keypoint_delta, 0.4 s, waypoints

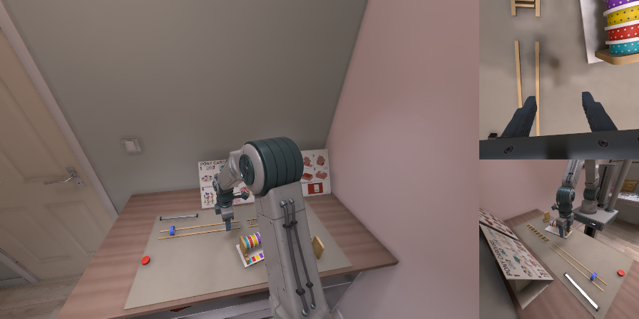R -60 615 490, 1 100 0, 29 0 -96, 59. Base. Camera 739, 0 50 87, 100 0 0

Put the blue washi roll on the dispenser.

R356519514503500501491500498 B500500500
